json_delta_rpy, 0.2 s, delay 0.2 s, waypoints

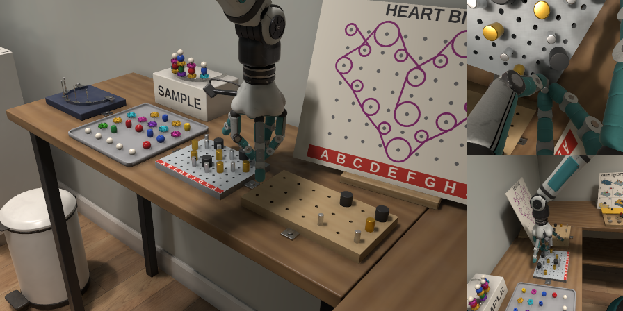R 696 -2 842, 0 0 -100, 87 -49 0, 6, tips 0 -11 147, 102 -33 138, 6 9 147, -7 9 147, -107 -35 135. Base. Camera 53 -538 1280, 64 60 -47, 68 -73 -1

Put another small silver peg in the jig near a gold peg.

{"arm": {"position": {"x": -0.4, "y": 0.2, "z": -4.0}, "rotation": {"roll": 0.0, "pitch": -0.2, "yaw": 0.5}, "grip": 0.00, "thumb": {"thumb_x": 0.0, "thumb_y": 3.8, "thumb_z": -2.0}, "index": {"index_x": -0.3, "index_y": 0.2, "index_z": 0.2}, "middle": {"middle_x": -1.0, "middle_y": -3.0, "middle_z": -2.0}, "ring": {"ring_x": 1.0, "ring_y": -1.0, "ring_z": -1.0}, "little": {"little_x": 0.2, "little_y": 0.0, "little_z": 0.4}}}
